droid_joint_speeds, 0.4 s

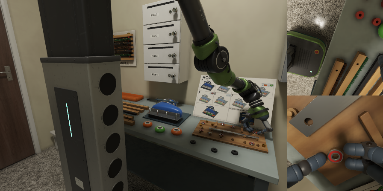R joints 25 27 41 -42 -75 -74, 508 -501 10, 0 -1 -100, 46 89 -1, 23, tips 0 -20 129, 12 19 131, -12 20 131. L joints 75 -16 120 35 -84 121, 220 502 165, 0 0 -100, 97 24 0, 126, tips 0 75 145, 12 -74 147, -12 -74 147. Torso joints 710. Base. Camera -413 -450 426, 79 55 -26, 57 -82 -3

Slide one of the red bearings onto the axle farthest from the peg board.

[0.00, 0.00, 0.00, 0.00, 0.00, 0.00, 0.93, 0.000, 0.013, -0.001, 0.000, -0.016, 0.000, 0.000, -0.016, 0.000, 0.00, 0.00, 0.00, 0.00, 0.00, 0.00, 0.00, 0.000, 0.000, 0.000, 0.000, 0.000, 0.000, 0.000, 0.000, 0.000, 0.000, 0.000, 0.000, 0.000]
